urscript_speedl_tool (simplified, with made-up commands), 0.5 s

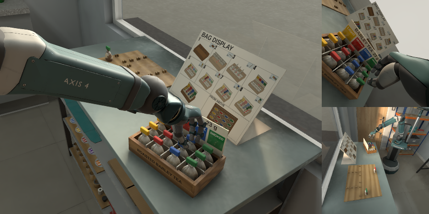R 100 475 531, 22 97 -5, 66 -11 74, 19, tips 15 30 125, 21 63 126, 4 64 125. Base. Camera 642, 3 57 82, 100 -5 0

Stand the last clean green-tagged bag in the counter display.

speedl(in_tool([-0.007, 0.002, 0.035, 0.03, 0.01, 0.02]), a=5)
rq_move(218)
set_thumb([0.001, 0.008, -0.002])
set_index([-0.001, -0.005, -0.002])
set_middle([0.000, 0.000, 0.000])
set_base([0.000, 0.000, 0.000])
